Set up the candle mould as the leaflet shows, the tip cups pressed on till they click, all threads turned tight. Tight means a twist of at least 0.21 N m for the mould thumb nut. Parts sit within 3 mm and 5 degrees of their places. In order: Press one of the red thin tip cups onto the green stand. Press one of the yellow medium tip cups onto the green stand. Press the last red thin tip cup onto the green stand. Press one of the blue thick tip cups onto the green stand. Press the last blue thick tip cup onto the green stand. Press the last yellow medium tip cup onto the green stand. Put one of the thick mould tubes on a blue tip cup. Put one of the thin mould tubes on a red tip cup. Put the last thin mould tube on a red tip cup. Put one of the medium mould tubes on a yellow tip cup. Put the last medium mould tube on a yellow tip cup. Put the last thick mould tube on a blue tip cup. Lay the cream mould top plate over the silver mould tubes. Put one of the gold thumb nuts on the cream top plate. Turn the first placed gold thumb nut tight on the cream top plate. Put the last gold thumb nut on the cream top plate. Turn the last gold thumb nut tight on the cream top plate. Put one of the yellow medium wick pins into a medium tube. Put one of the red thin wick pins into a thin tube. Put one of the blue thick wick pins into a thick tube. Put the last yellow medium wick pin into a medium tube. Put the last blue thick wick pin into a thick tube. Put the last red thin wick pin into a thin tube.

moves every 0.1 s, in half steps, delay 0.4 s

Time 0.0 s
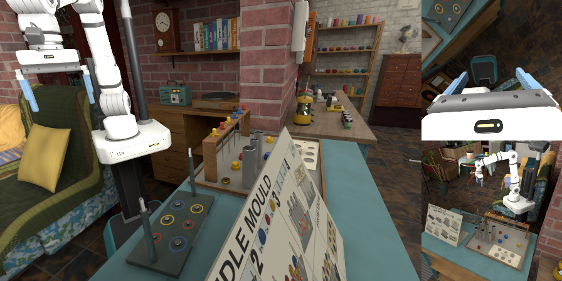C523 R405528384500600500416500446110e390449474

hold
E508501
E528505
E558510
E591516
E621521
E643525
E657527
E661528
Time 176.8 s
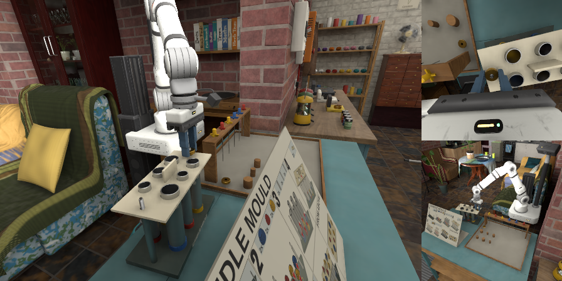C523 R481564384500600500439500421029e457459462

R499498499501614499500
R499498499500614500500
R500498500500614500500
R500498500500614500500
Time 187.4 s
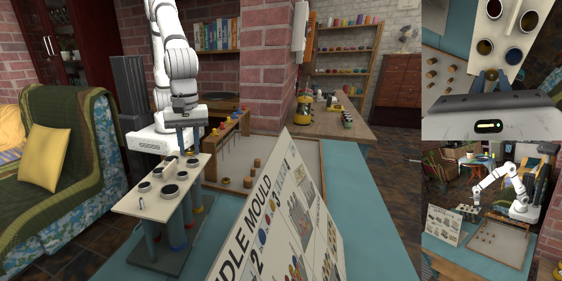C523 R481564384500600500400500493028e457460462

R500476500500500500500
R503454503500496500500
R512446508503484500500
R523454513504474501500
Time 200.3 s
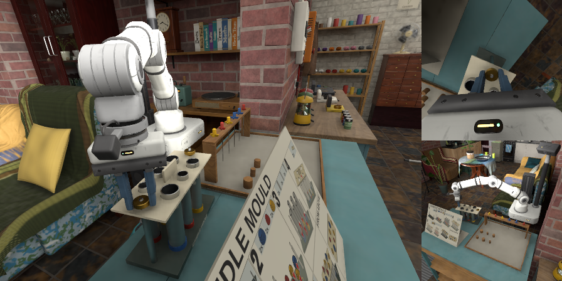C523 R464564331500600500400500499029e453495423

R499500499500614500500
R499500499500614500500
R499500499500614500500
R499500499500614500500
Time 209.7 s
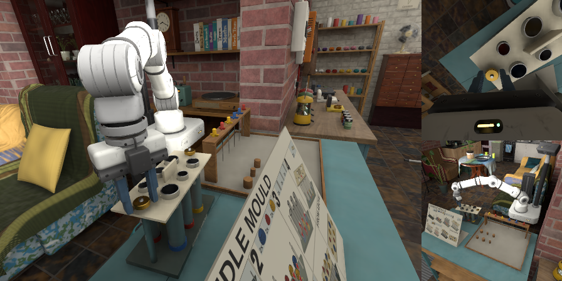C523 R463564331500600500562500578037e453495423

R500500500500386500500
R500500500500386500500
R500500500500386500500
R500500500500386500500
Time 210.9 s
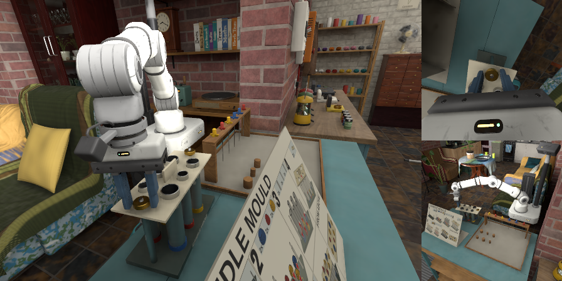C523 R464564331500600500403500478037e453495422

R500498500500386500500
R500500500500386500500
R500500500500386500500
R501498501500386500500
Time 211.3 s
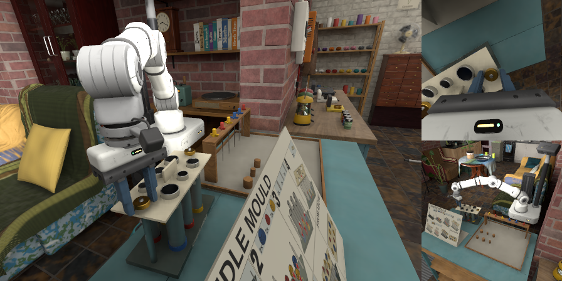C523 R463564331500600500450500413037e453495423

R500500500500386500500
R500502500500388500500
R500500500500388500500
R500498500499386499500
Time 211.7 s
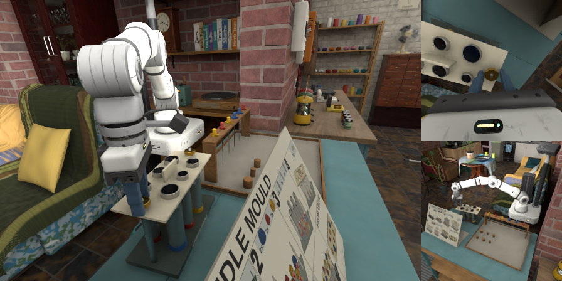C523 R464564331500600500530500405037e453495422

R500498500499392499500
R499500501500432500500
R500500500500474500500
hold
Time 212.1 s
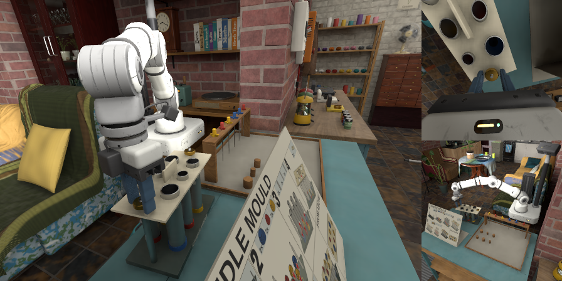C523 R464564330500600500590500457037e453495422

R500500500500500500487
hold
hold
hold
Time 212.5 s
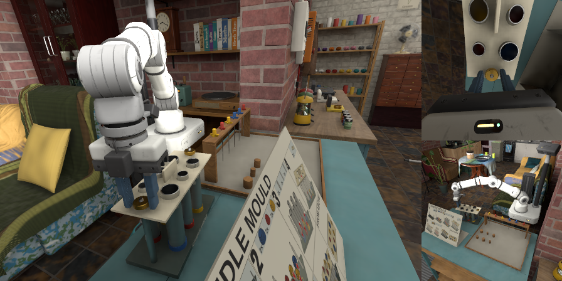C523 R464564330500600500599500486037e453495422

hold
R500500500500500500494
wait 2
R500500500500546500500
R500500500500592500500
R500500500500612500500
R500500500500614500500
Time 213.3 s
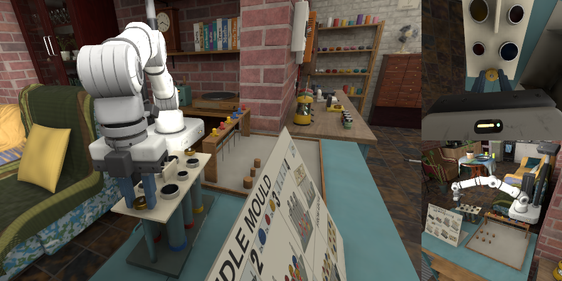C523 R464564331500600500599500486029e453495422

R500500500500614500500
R500500500500614500500
R500500500500614500500
R500500500500614500500
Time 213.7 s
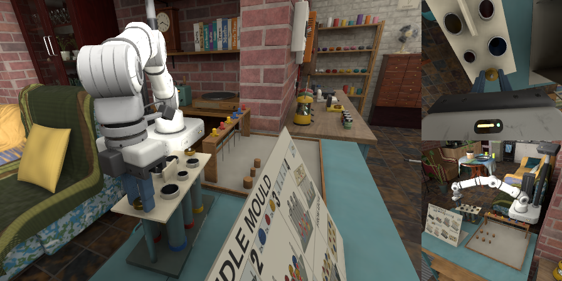C523 R464564331500600500572500431029e453495423

R500500500501614499500
R500500500501614499500
R500500500500614500500
R500500500500614500500
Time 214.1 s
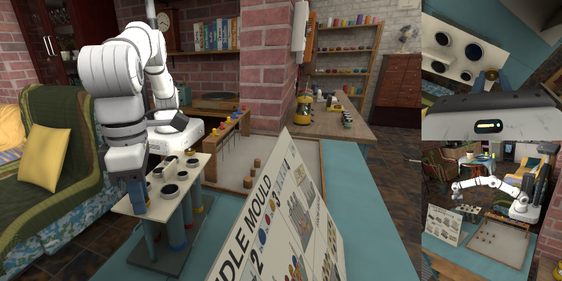C523 R463564331500600500498500400029e453495423

R500500500500614500500
R500500500501614499500
R500500500501614499500
R500500500500614500500
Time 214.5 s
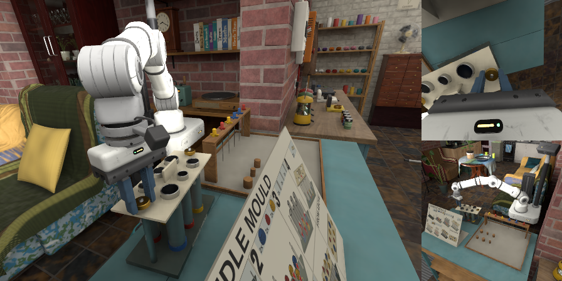C523 R464564331500600500426500433029e453494423

R499500499500614500500
R499500499500614500500
R499500499500614500500
R499500499500614500500
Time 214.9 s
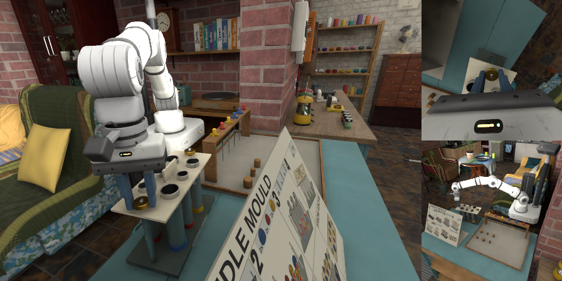C523 R464564331500600500400500509029e453495423

R499500499500614500500
R499500499500614500500
R499500499500614500500
R499500499500614500500
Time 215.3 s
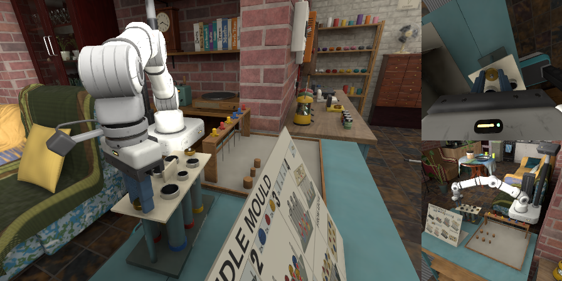C523 R464564331500600500439500579029e453495423

R499500499500614500500
R500500500500614500500
R500500500500614500500
R500500500500606500510
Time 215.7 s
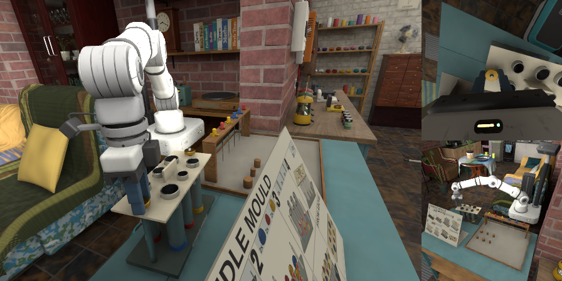C523 R464564331500600500516500599029e453495423

R500500500500568500508
R500500500500528500500
hold
hold
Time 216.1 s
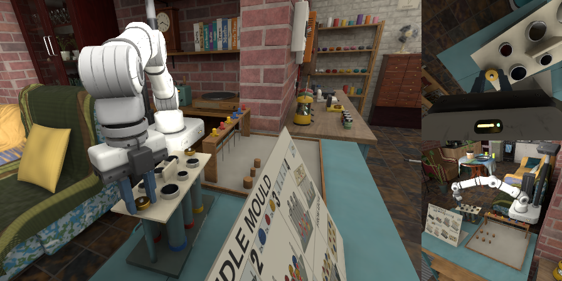C523 R464564331500600500583500555029e453495423

hold
R499500501500454500500
R499500501500408500500
R500498500500386500500
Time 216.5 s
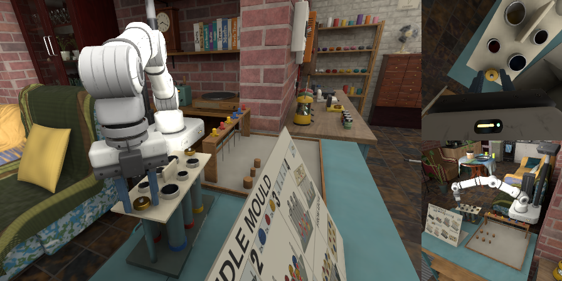C523 R464564331500600500593500536037e453495423

R500498500500386500500
R500500500500386500500
R500500500500386500500
R500500500500386500500
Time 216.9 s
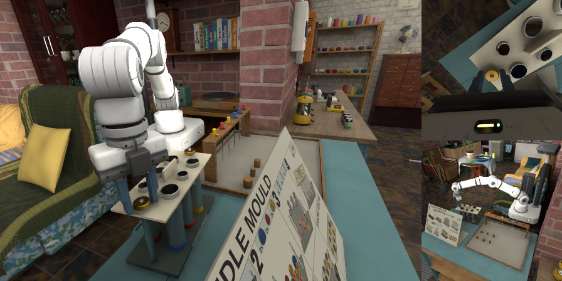C523 R463564331500600500562500578037e453495423

R500500500500386500500
R500500500500386500500
R500498500500386500500
R500500500500386500500
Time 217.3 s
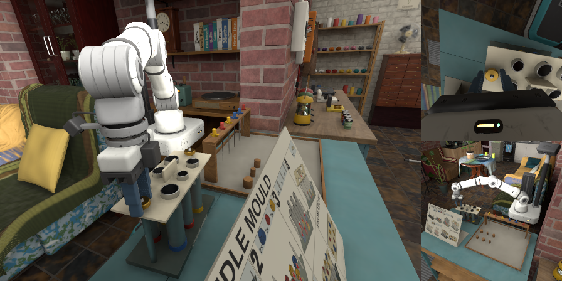C523 R464564331500600500485500599037e453495423

R500500500500386500500
R500500500500386500500
R500498500500386500500
R499500501500386500500
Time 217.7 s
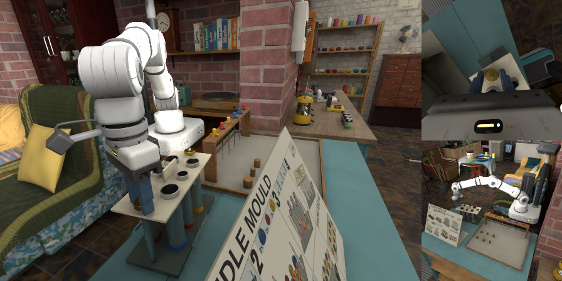C523 R464564331500600500417500556037e453495423

R499500501500386500500
R500500500500386500500
R500500500499386501500
R500500500499386501500
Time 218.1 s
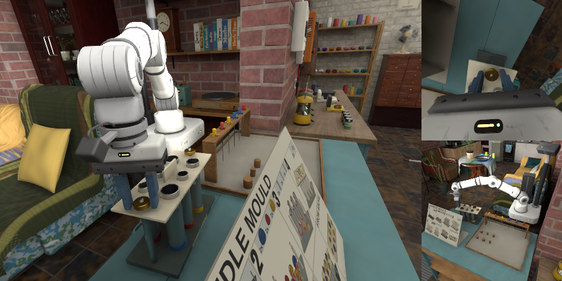C523 R464564331500600500403500477037e453495423

R500498500500386500500
R500498500500386500500
R500500500500386500500
R500500500500386500500
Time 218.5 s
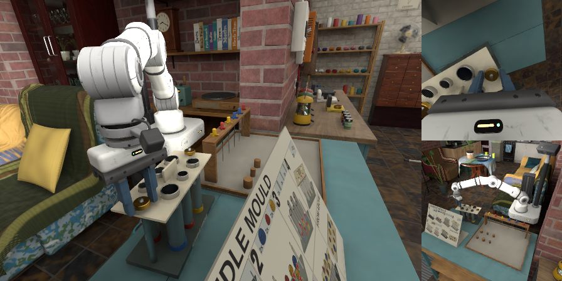C523 R463564331500600500451500413037e453495423

R500500500500386500500
R500500500500386500500
R500500500500386500500
R500500500500386500500
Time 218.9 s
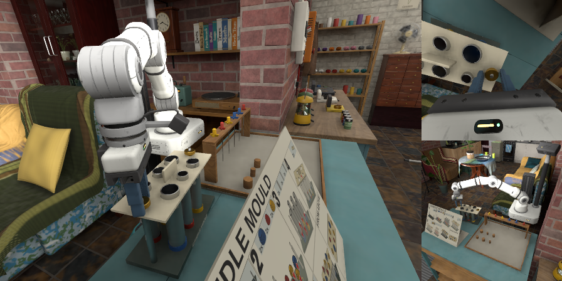C523 R464564331500600500530500405037e453495422

R500500500499394499500
R500498500499432499500
hold
R500500500500496500500
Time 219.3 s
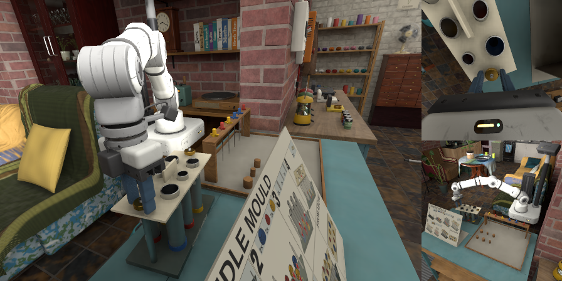C523 R464564330500600501591500458037e453495422

R500502500500500500487
hold
hold
hold
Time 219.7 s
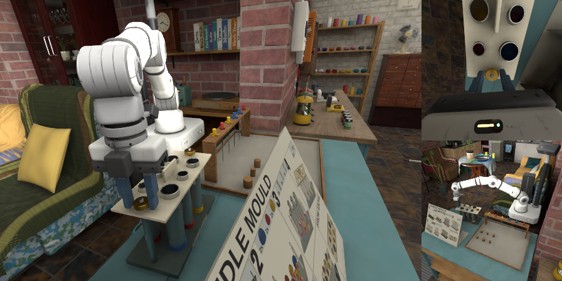C523 R464564330500600500599500487037e453495423

hold
R500498500500500500495
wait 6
R500498500500546500500
R500498500500592500500
R500498500500612500500
R500498500500614500500
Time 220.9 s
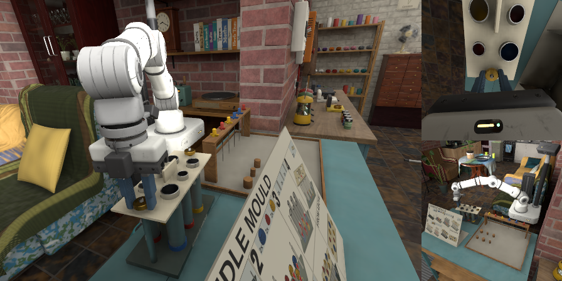C523 R464564330500600500599500487028e453495423

R500498500500614500500
R500498500500614500500
R500498500500614500500
R500498500501614499500
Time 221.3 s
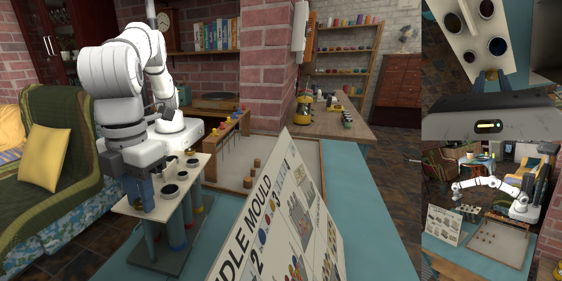C523 R463564331500600500573500431028e453495423

R500498500501614499500
R500498500500614500500
R500498500501614501500
R500498500500614500500
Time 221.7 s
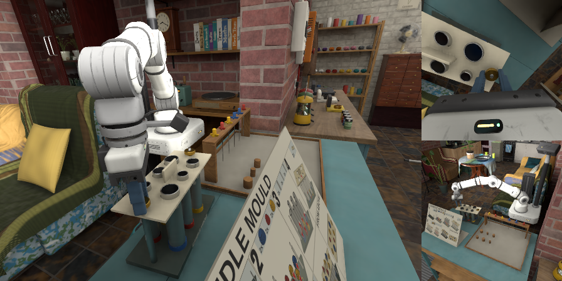C523 R463564331500600500499500400028e453495423

R501498499500614500500
R501498499500614500500
R499498499500614500500
R499498499499614499500
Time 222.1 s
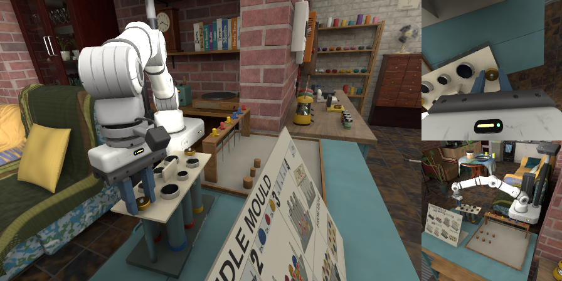C523 R463564331500600500426500433028e453495423

R499498499499614499500
R499498499500614500500
R499498499500616500500
R499498499500616500500
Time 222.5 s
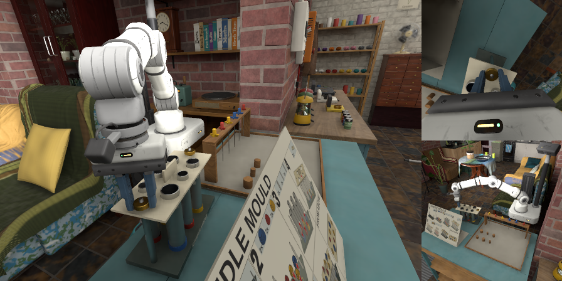C523 R464564331500600500400500509028e453495423

R499498499500614500500
R499498499500614500500
R499498499500614500500
R499498499500614500500
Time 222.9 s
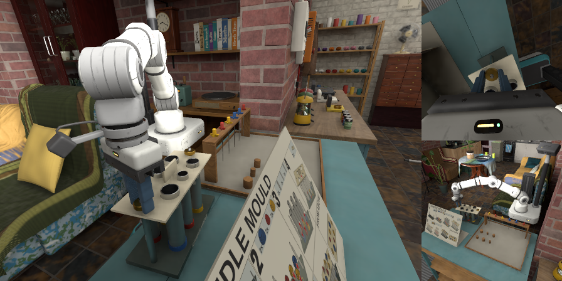C523 R464564331500600500439500579028e453495422

R499498499500614500500
R499498499500614500500
R497498500500614500500
R499498501500606500510
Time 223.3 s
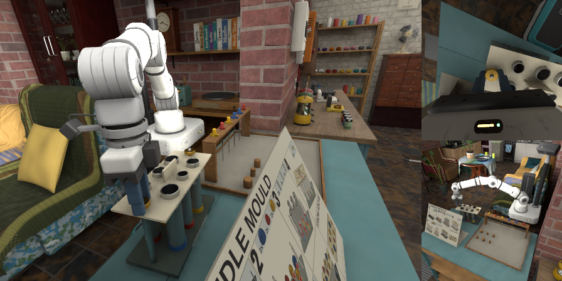C523 R464564331500600500517500599028e453495422

R499498501500568500508
R499498501500528500500
R500498500
hold
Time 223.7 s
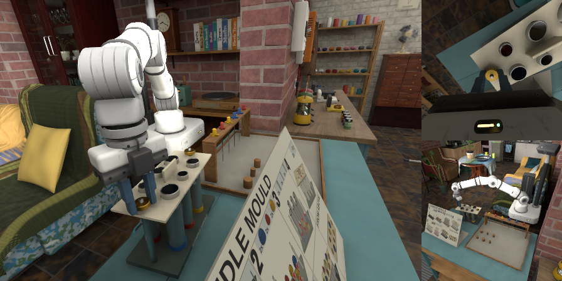C523 R464564331500600500583500555028e453495423

hold
hold
hold
hold
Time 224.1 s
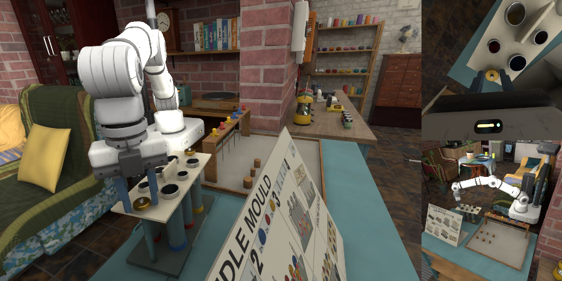C523 R464564330500600500593500536036e453495423

hold
R500502500
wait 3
R499500501500454500500
R499500501500408500500
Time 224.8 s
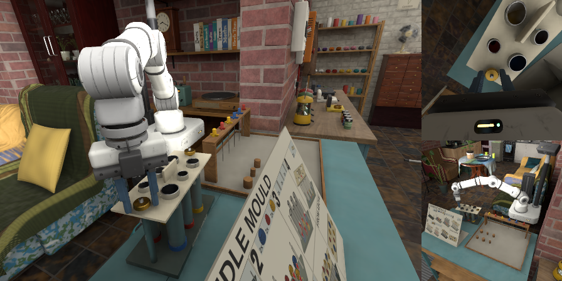C523 R464565330500600500593500537036e453495423

R500498500500388500500
R500498500500386500500
R500500500500386500500
R500500500500386500500
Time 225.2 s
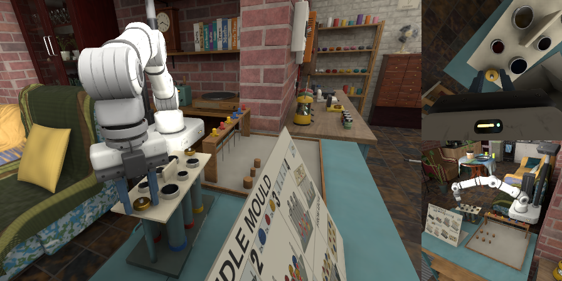C523 R463565331500600500577500564036e453495423

R500500500500386500500
R500500500500386500500
R500500500500386500500
R500500500500386500500
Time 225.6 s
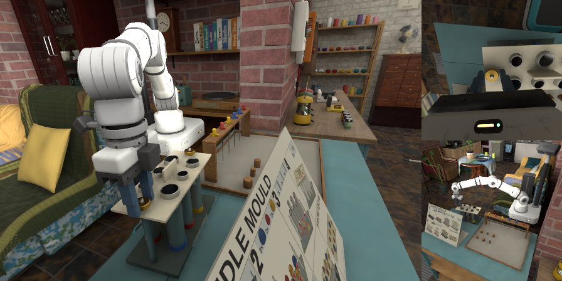C523 R463564331500600500506500600036e453495422

R500500500500386500500
R500500500500386500500
R500500500500386500500
R499500501500386500500
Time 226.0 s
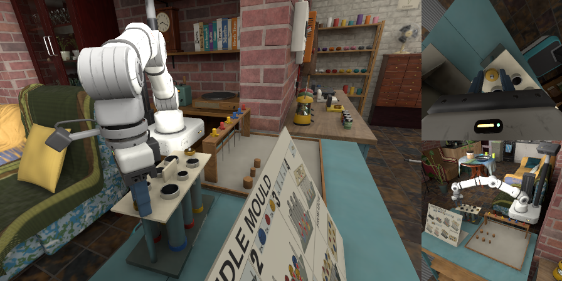C523 R464564330500600500431500572036e453495422

R499500501500386500500
R500498500500386500500
R500498500500386500500
R500500500500386500500
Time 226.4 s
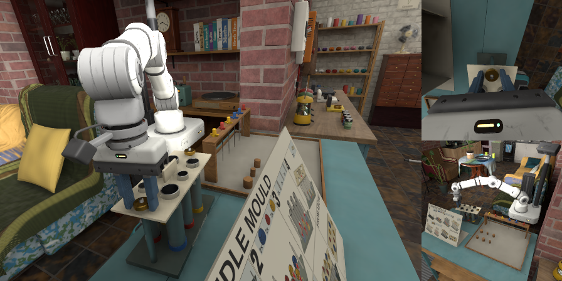C523 R464565331500600500400500498036e453495422

R500500500500388500500
R500500500499388499500
R500500500499386499500
R500498500500386500500
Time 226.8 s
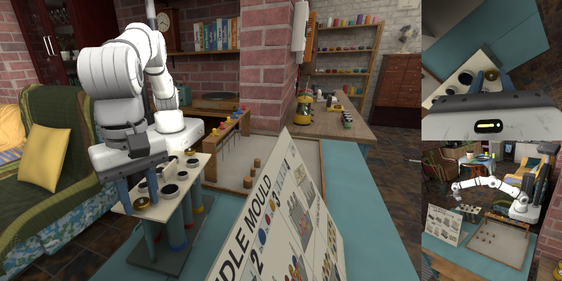C523 R463564331500600500434500425036e453495422

R500500500499386501500
R500500500499386501500
R499498501500386500500
R500498500500386500500
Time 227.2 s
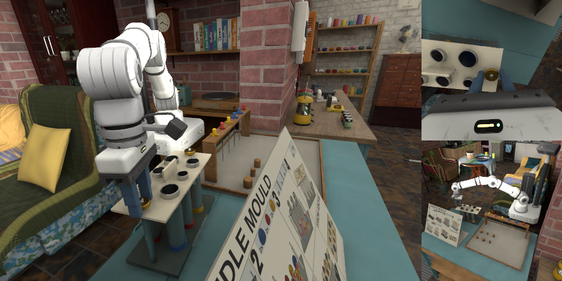C523 R463564331500600500509500400036e453495422

R500502500500386500500
R500500500500394500500
R500500500500432500500
R500500500500474500500
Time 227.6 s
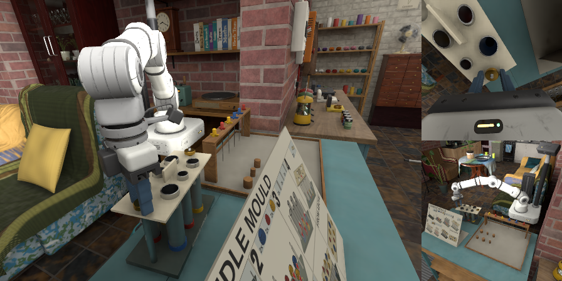C523 R463564330500600500579500439036e453495422

hold
R500498500499500499480
hold
R500500500500500500500
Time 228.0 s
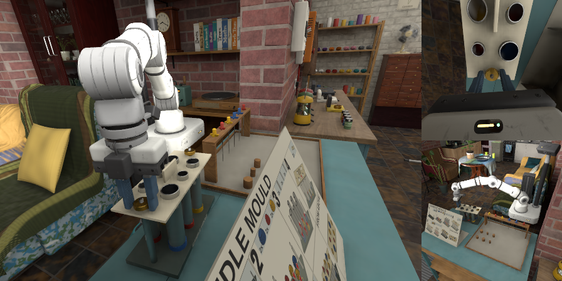C523 R463565331500600500599500486036e453495422

hold
hold
hold
R500500500500542500500
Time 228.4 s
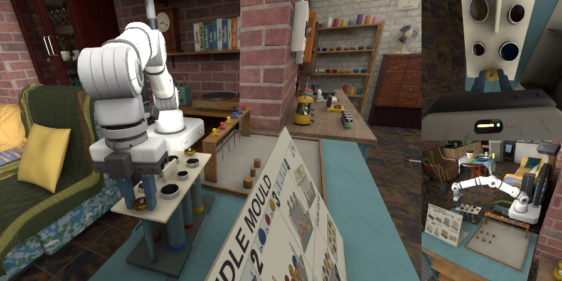C523 R464565331500600500599500486029e453495423

R500500500500586500500
R500500500500604500500
R500500500500604500500
R500500500500606500500
R500500500501606499500
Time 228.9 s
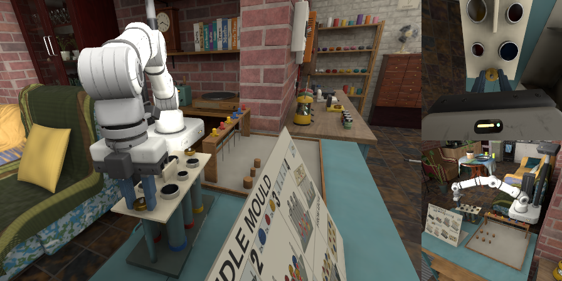C523 R464565331500600500594500467028e453495423

R500500500501606499500
R500500500500602500500
R500500500500584500500
R500500500500566500500
